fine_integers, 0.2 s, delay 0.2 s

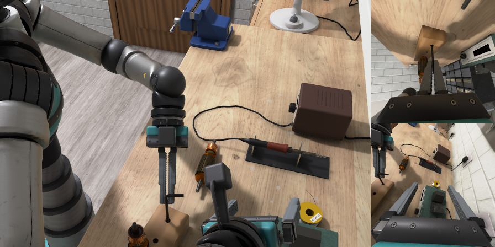R 304 -459 1112, 66 49 -57, 73 -58 36, 80. L 215 -297 978, -34 -71 -62, 90 -44 0, 4. Camera 80 -678 1560, 30 66 -69, 91 -43 -1
30400,-45928,111178,-23170,-13993,-14165,8000,21526,-29718,97795,20956,13142,-10166,418

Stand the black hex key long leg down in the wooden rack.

30400,-45926,111178,-23170,-13994,-14165,8000,21569,-29671,95464,20958,13157,-10158,44
